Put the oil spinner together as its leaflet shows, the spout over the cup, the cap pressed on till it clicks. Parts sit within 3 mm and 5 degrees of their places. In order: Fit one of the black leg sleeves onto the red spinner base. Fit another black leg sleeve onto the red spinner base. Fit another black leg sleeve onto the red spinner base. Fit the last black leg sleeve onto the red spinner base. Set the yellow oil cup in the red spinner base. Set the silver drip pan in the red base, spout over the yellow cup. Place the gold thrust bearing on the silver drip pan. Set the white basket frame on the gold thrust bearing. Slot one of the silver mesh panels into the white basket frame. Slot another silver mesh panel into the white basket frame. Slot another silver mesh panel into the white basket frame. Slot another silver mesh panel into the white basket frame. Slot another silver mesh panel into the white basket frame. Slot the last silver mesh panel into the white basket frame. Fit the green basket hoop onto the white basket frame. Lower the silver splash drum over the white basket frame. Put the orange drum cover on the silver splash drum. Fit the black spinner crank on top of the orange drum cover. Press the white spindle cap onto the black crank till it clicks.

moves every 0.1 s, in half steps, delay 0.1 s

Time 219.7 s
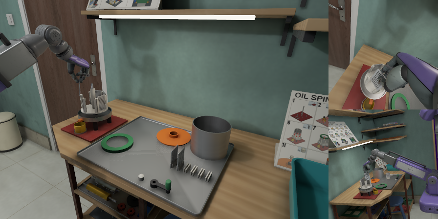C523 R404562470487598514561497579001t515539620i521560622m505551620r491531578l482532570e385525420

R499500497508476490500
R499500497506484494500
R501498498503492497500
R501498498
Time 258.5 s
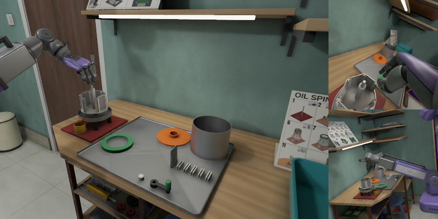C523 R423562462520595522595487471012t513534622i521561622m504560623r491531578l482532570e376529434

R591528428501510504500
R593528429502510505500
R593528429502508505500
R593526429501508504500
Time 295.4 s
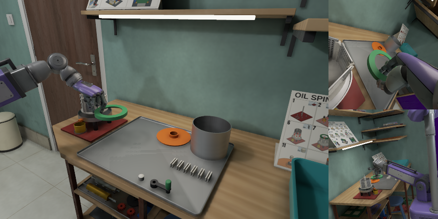C523 R428578447509600500600491499017t514531622i524562623m507563623r492529564l483531557e380542426

R459404549502486501500
R455408554502486501500
R447418560500486500500
R439430563501484498500
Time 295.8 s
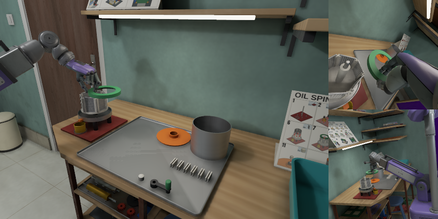C523 R420563456509600501599491507017t514531622i524562623m507563623r492529564l483531557e374527433

R435448564500484500500
R432466561502484501500
R438486554502484501500
R449506543502488501500
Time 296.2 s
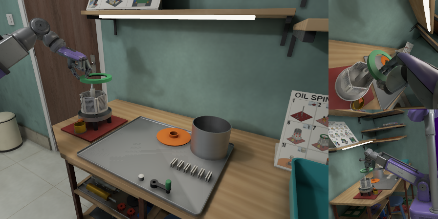C523 R407555469510600502598490518017t514531622i524562623m507563623r492529564l483531557e364521441

R467526528502492501500
R480540514
R492544506500498500500
R497546501500498500500
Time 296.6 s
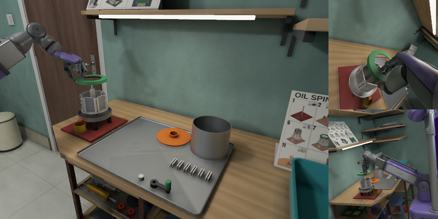C523 R402562473510600503597490521017t514531622i524562623m507563623r492529564l483531557e360527443

R501544498t503514495
R501542498
R501534498
R501526498
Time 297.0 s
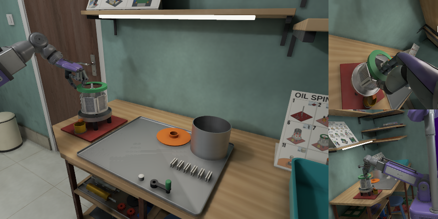C523 R402571473510600503597490522017t515531622i524563623m507563623r492529564l483531557e359534442

R501514498
hold
hold
hold
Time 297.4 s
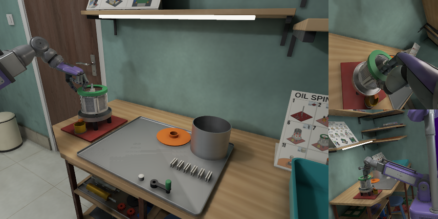C523 R402573473510600503597490522017t515531622i524563623m507563623r492529564l483531557e359535442

R499500497
R498502499498500499500
R498506499
R500508500
R501510498
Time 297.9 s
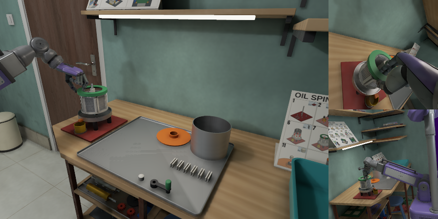C523 R402574473510600502597490522017t515531622i524563623m507563623r492529564l483531557e359537442

R501510498
R501510498
R501510498
R501510498t501514496m499492497
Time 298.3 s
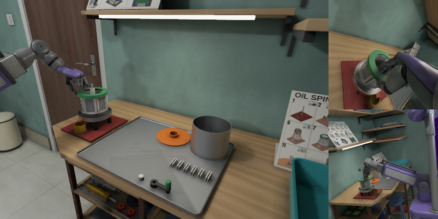C523 R402576473510599502597490522017t515531622i524563623m507563623r492529564l483531557e359538442

R499510497
R499506497
R501502498
hold
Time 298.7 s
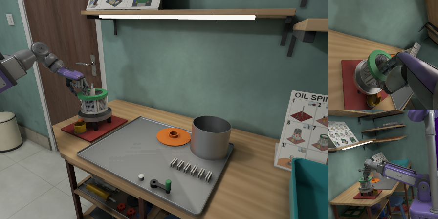C523 R402578473510599502597490522017t515531622i524563623m506563623r492529564l483531557e359540442

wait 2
Rt500507498i499496499m500496498
Rt500501500i500501500m500499500r500500501
Rt500499500m500501500r500500501
Rr500500499
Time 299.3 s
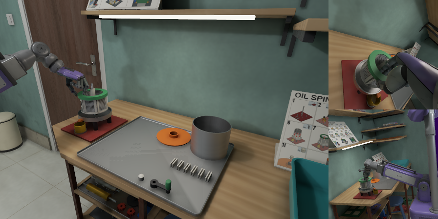C523 R402578473510599502597490522020t515529622i524564623m507564623r492529565l483531557e359540442

R501498498t500499500i500501500m500501500r500500499
R501492498t500499500m500501500
R501476498t500496500i500504500m500504500
R501458496i500503500
R512434491t500498500m500503500r500500503l500499504
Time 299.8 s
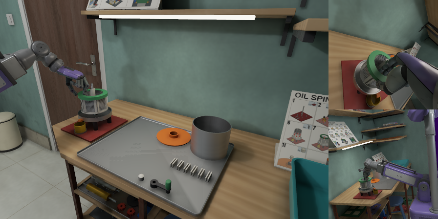C523 R402575473510600502597490522025t515526622i524567623m507567623r492529565l483531557e359536442

R525420483501500498500i500501500r499501507l500500504
R549426471502500494500r499501505l499501507
R572448460501498490500i500501500r499500503l500500505
R594478451502498488500t500501500r500501503l500500505
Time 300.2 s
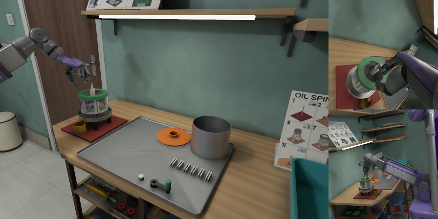C523 R408561469512599503597488522028t515525622i524568623m507569623r492530571l482531563e365526439

R606500446503498486500r500501503l500501503
R612514448503500486500r500501503l500501502
R613520451503500486500r500501503l500501502
R613522455505500487500r500501503l500501502
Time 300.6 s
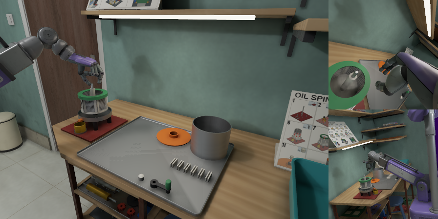C523 R429561460520598504595480523028t515526622i524569623m507569623r492531575l482532566e380529430

R615522456505500487500l500501504
R615520458502500488500
R617520459502500488500
R617520459502500488500l500500501
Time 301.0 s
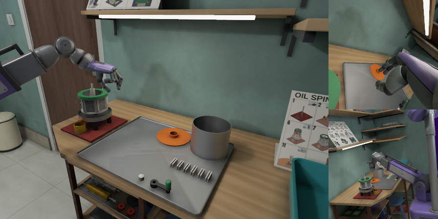C523 R452565452527596506593473523028t515526622i524569623m507569623r492532578l482533570e397535423

R617520459504500489500
R616518461504502489500
R617518459504502489500
R617516459502500488500
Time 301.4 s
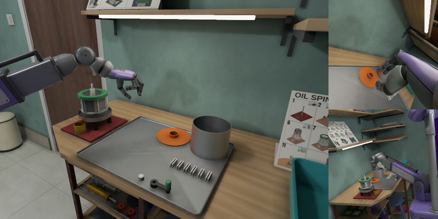C523 R475569444533594508591466522028t515526622i524569623m507569623r492532578l482533570e416539417

R617516459502500488500
R617516459502500488500
R614516460504502489500
R614514460503500491500
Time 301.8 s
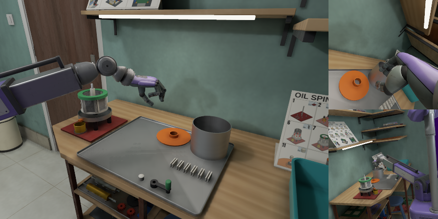C523 R499572436539591509589459522028t515526622i524569623m507569623r492532578l482533570e435544411

R611516461503500491500
R604520463501500490500
R592526469501502490500
R570528476
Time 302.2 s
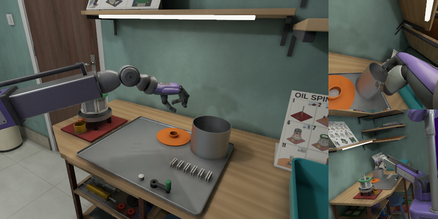C523 R522576428545589511586454521028t515526622i524569623m507569623r492532578l482533570e453549405

R549532481502500494500
R529528489
R512520496
R503510499
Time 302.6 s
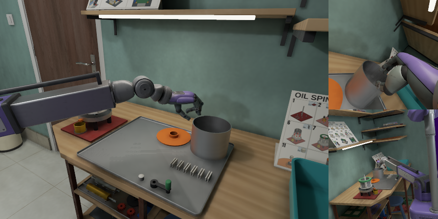C523 R530581425547588511585452520028t515526622i524569623m507569623r492532578l482533570e459555403

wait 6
R498496499
hold
hold
hold
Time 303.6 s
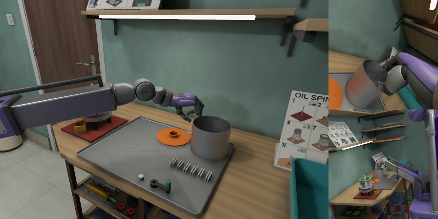C523 R530582425547587511585452520028t515526622i524569623m507569623r492532578l482533570e459555403

R498506499
R497516501
R499528502
R499536502
R500538500
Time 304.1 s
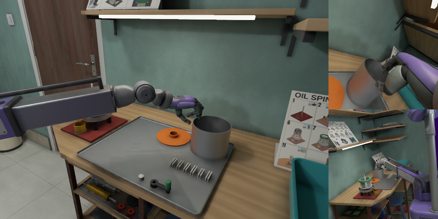C523 R530587425547587511585452520028t515526622i524569623m507569623r492532578l482533570e460560403

R498534499
R498522499
R498514499
hold
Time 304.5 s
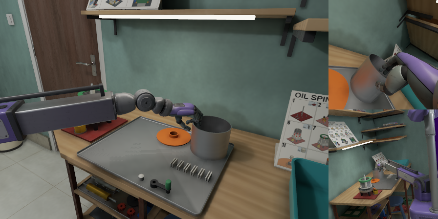C523 R530593425547587511585452520028t515526622i524569623m507569623r492532578l482533570e459564403

hold
hold
Rt501509500i497493500m497494500
Rt504526494i497486497m498486496
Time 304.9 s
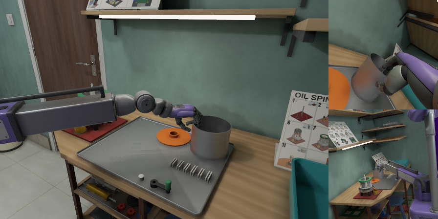C523 R530593425547587511585452520019t516531622i522565623m505565623r492532578l482533570e459564403

R498498499i498483496m499484494
Ri499485495m500484492
Rt503518492i499484494m501485492
Rt504526486i498484494m501485491
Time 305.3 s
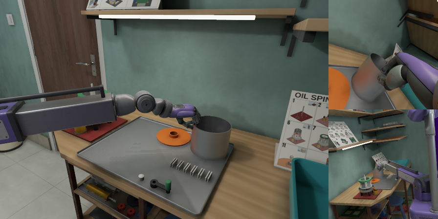C523 R530593425547588511585452520000t518542621i522557621m504555620r492532578l482533570e460564403

Rt505533479
hold
Rt505531480i500483493
Rt504530481
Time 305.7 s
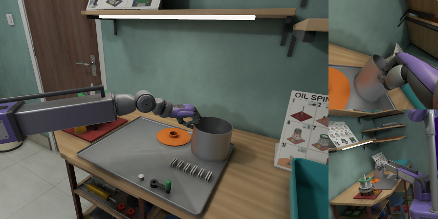C523 R530593425546588511585452520000t519544620i521559622m505555619r492532578l482533570e460564403

hold
hold
R498492499
R498486499
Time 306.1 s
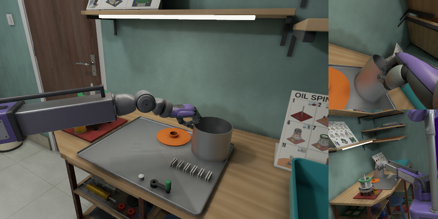C523 R530593425546588511585452520000t519544620i522559622m505555619r492532578l482533570e460564403

R498472499
R498462499
R498460499
R498468499
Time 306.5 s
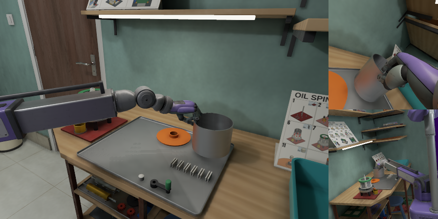C523 R530587425546588511585452520000t520544620i522559621m505555619r492532578l482533570e460559403

R498480499
hold
hold
R494488500
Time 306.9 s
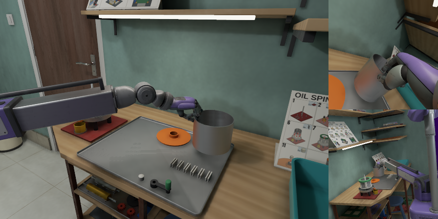C523 R530586426546588511585452520000t520544620i522559621m505555619r492532578l482533570e460558403

R487476502
R471460511501502498500
R451448519
R428440530499504497500
